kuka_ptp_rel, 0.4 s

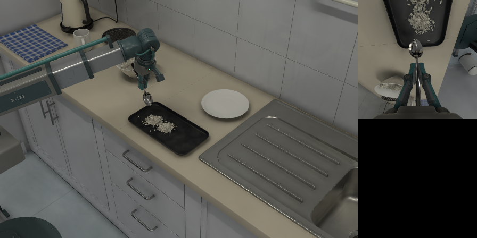R joints 25 100 103 104 14 -105 -109, 647 -227 135, 2 24 -97, -100 6 0, 5. Torso joints 557. Base. Camera -259 -1325 1131, 55 54 -64, 69 -72 -2

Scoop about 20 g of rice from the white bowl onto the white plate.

PTP_REL {A1 -10.74, A2 1.70, A3 -4.0, A4 -4.0, A5 -10.55, A6 2.04, A7 -3.06}
GRIP(0.0)
